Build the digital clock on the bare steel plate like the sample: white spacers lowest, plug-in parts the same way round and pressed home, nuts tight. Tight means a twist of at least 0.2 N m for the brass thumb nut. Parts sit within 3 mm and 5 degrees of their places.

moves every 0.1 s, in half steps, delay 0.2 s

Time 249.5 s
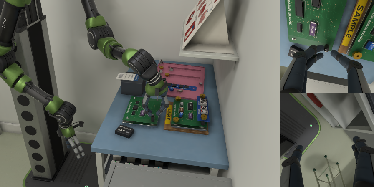C531 R421727492523596483560472425126t500425646i512574647m488574647e356610499 L515657478495600500600505497022t500520645i512481647m488481647e453604551

hold
Lt500501500
Lt500508503i500492502m500492503
Lt500525505i500475504m500475505
Lt500542502i500462502m500460502
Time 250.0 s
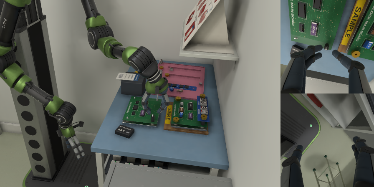C531 R421727492523596483560472425126t500425646i512574647m488574647e356610499 L515657478495600500600505497028t500523646i512478647m488478647e453604551

Lt500542498i500456498m500460498
Lt500530495i500469495m500469495
Li500483496
hold
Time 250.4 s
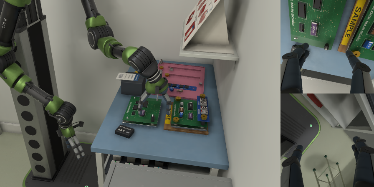C531 R421727492523596483560472425126t500425646i512574647m488574647e356610499 L515657478495600500600505497124t500572647i512430648m488431648e453604551

hold
Lt500496500i500504500m500504500
Lt500488500i500512500m500512500
Lt500488500m500512500
Lt500489499i500510499m500510499
